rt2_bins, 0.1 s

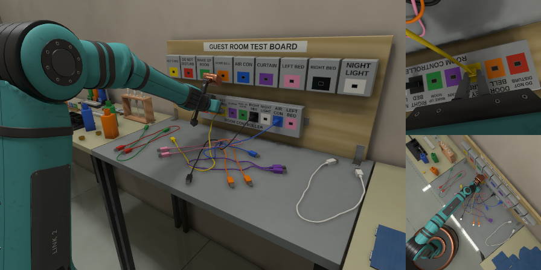R 810 458 114, 83 29 -47, -33 94 0, 16. Camera 208 -393 446, 47 79 -39, 85 -53 -5

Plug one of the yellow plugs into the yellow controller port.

0 128 128 128 128 128 128 193
